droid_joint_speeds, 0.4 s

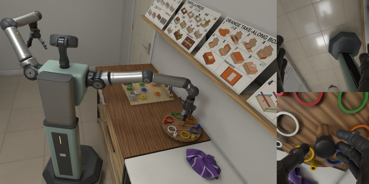R joints 10 111 -88 31 -50 74 82, 6 -904 138, 0 0 -100, 77 -64 0, 47, tips 0 -33 145, 23 31 146, 0 32 146, -23 31 146. L joints -18 147 21 88 -83 53 -158, 490 413 319, 0 0 -100, 0 -100 0, 126, tips 0 76 145, 23 -74 147, 0 -74 147, -23 -74 147. Torso joints 687. Base. Camera -1114 -498 1104, 81 -2 -58, 6 -99 12

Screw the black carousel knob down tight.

[0.06, 0.20, -0.20, 0.39, 0.79, -0.09, -1.35, 0.63, 0.000, 0.000, 0.000, 0.000, 0.000, 0.000, 0.000, 0.000, 0.000, 0.000, 0.000, 0.000, 0.00, 0.00, 0.00, 0.00, 0.00, 0.00, 0.00, 0.00, 0.000, 0.000, 0.000, 0.000, 0.000, 0.000, 0.000, 0.000, 0.000, 0.000, 0.000, 0.000, 0.000, 0.000, 0.000, 0.000]
